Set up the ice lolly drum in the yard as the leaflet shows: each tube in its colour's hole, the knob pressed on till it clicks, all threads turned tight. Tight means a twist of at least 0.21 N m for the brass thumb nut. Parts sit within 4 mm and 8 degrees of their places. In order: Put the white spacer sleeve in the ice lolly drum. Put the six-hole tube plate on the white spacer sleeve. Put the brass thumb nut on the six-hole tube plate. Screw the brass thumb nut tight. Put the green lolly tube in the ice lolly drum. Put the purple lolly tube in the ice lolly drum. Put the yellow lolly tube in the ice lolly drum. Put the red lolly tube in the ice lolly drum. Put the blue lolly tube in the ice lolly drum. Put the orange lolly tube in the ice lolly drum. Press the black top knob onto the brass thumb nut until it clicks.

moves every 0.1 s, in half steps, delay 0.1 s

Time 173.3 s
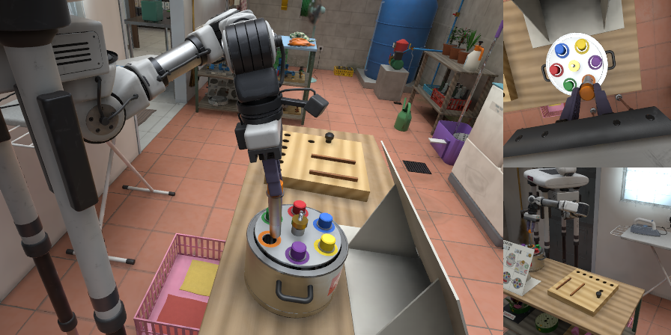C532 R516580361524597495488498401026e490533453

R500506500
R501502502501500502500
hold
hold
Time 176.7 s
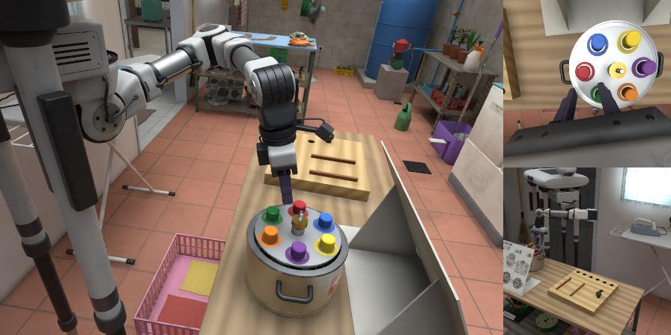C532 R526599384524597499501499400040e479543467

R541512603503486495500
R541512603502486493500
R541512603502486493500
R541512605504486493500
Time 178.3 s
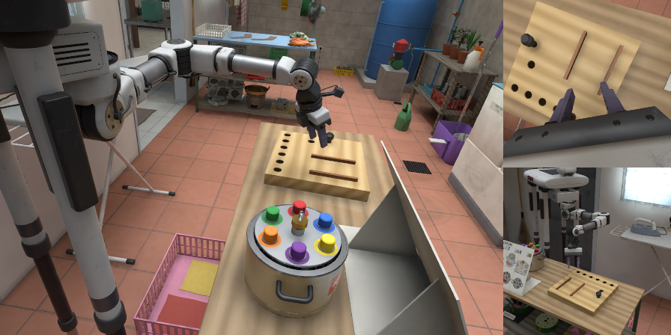C532 R562609470538591519541502409049e452556483

R539512603502486493500
R541510603502486491500
R543512602503486491500
R541512603504486493500
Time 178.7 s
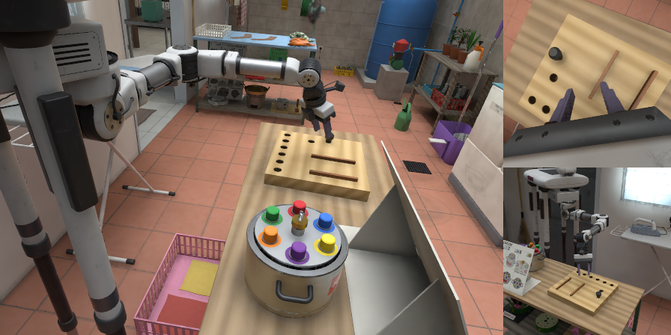C532 R570612491540589523550500414049e456559482

R542512600504486493503
R540518594504486493500
R538526585502488493500
R528534559503492495500
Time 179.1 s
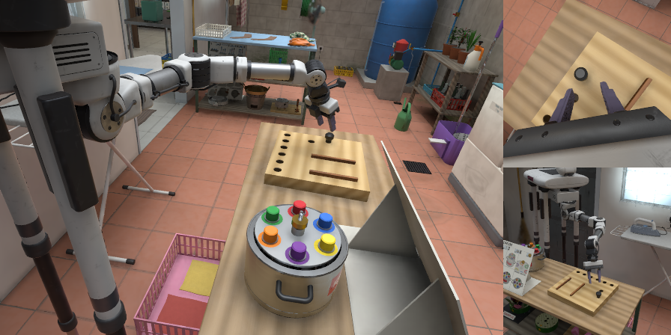C532 R579615512541586529559500419051e464563479

R519536530503494495500
R511526509
hold
hold
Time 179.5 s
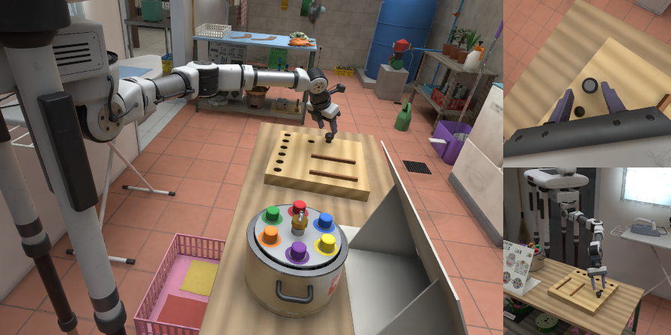C532 R582621518542585532561499421052e470568476

hold
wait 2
R511514501
R520530504
R520540503
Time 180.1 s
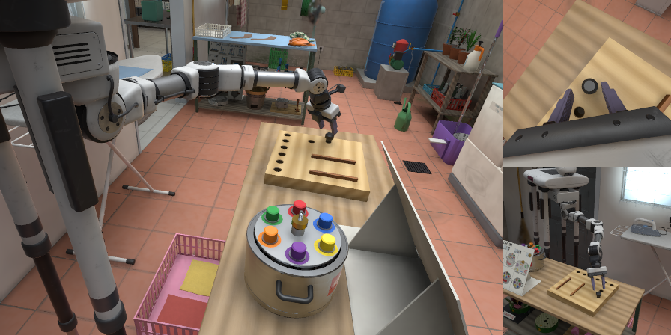C532 R583622519542585532561499421052e471568475

R511534503
R504520501
R502508499
hold
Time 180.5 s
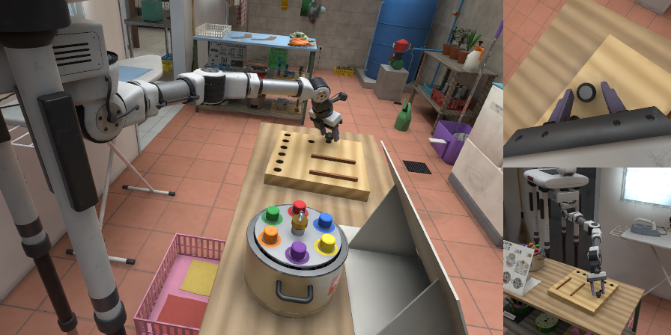C532 R586629519542585532561499421052e475572472

R498500501500500500471
hold
hold
hold
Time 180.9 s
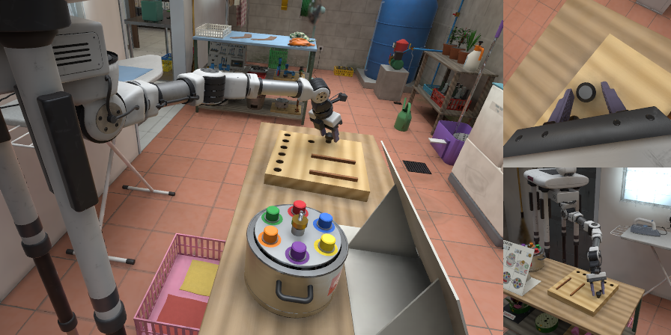C532 R586629519542585532561499421052e475572473

hold
hold
hold
hold
R500476500
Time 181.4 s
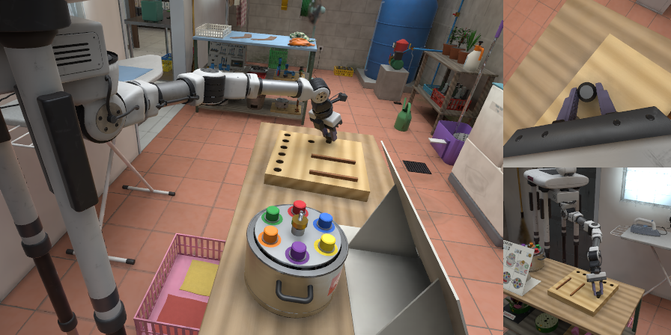C532 R586629519542585532561499421033e475572473

R502450499500502500500
R501420496500508500500
R496408487500512500500
R486412460500516500500
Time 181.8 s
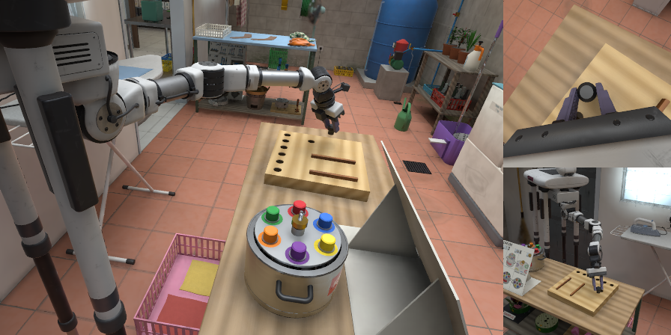C532 R586617518543585530559499419033e475567473

R477430430500518500500
R471452409498520501500
R466468399499518502500
R465478396499518502500
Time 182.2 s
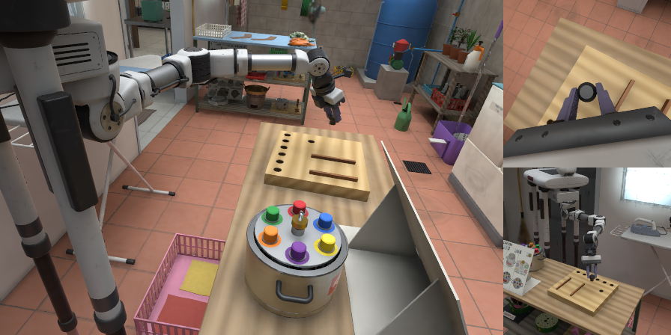C532 R581604504547585525548499412033e465559479

R466484393498518501500e459492516
R466486393498518501500e462496513
R464486392500518500500e465492510
R464486392500516500500e473492508
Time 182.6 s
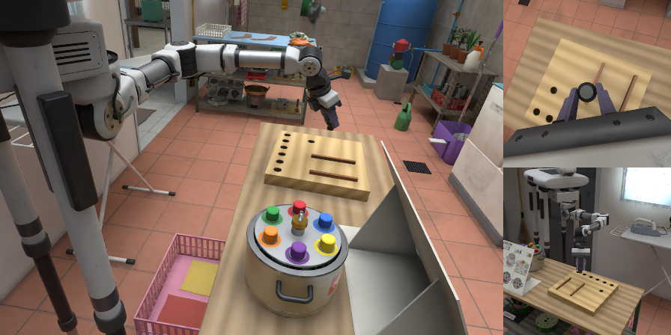C532 R573600482550585519536499407033e455557482

R464486392498516501500e481492506
R466486393498518501500e485490505
R466488393498518501500
R464488394498516501500
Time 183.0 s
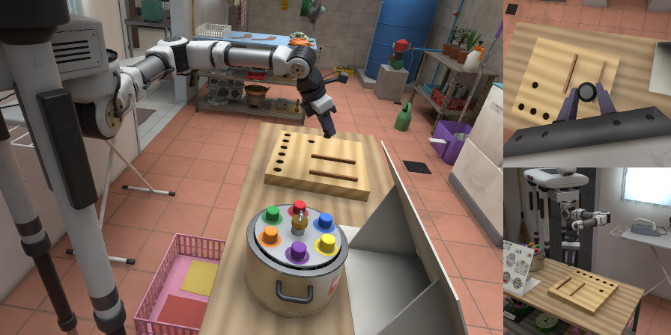C532 R565597460552585513525500403033e450555484

R464486394498516501500
R464486392500518500500
R466486391500518500500
R466486393501518502500
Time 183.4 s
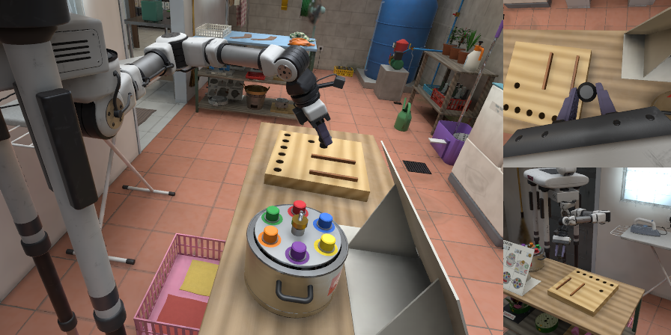C532 R557594438553585506513499401033e450552484

R464486394499516502500
R464486394498516501500
R464484394500518500500
R464486394500518500500
